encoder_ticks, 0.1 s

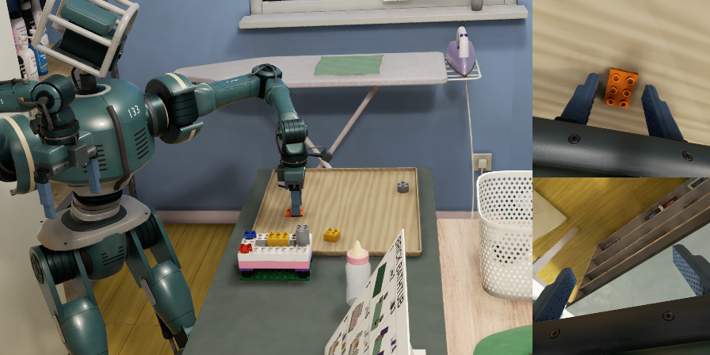R joints -31 139 51 93 130 -94 18, 433 -250 326, 1 0 -100, -35 94 -1, 110. L joints 100 99 -113 128 -99 81 75, 286 409 30, 0 -1 -100, 72 -70 0, 50. Torso joints 368. Base. Camera 1776 -779 945, -74 54 -40, 62 78 -7
1690,3627,2623,3110,3527,984,2251,110,3191,3179,766,3501,926,2974,2903,50,368,0,0,2048

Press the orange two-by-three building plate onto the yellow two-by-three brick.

1690,3627,2623,3110,3527,984,2251,110,3178,3174,754,3494,914,2950,2904,50,368,0,0,2048
